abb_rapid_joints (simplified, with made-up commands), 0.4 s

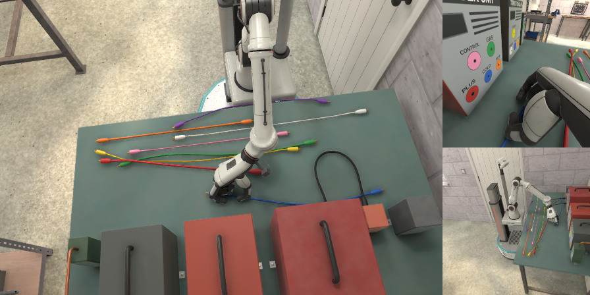R joints 5 11 118 -77 46 133, 654 -179 803, 50 -2 -86, -2 -100 0, 18, tips 24 39 154, 24 95 156, 9 62 105, -14 57 94, -30 56 84. Torso joints 310. Base. Camera 963 -173 2021, -40 -1 -92, 13 99 -7
MoveAbsJ [5.3,10.7,117.6,-77.2,45.7,132.9], v10, fine, tool0;
g_MoveTo 18.1;
Set_thumb [24.2,38.8,154.4];
Set_index [24.4,94.5,156.2];
Set_middle [8.8,61.8,105.3];
Set_ring [-13.8,57.2,93.9];
Set_little [-29.8,55.9,84.5];
Set_torso [310.2];
Set_base [0.0,0.0,0.0];

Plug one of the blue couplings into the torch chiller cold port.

MoveAbsJ [5.7,4.3,125.5,-78.4,44.7,134.8], v150, fine, tool0;
g_MoveTo 17.9;
Set_thumb [24.0,38.9,154.5];
Set_index [24.3,94.6,156.2];
Set_middle [8.7,61.8,105.4];
Set_ring [-13.9,57.3,93.2];
Set_little [-29.5,55.9,84.5];
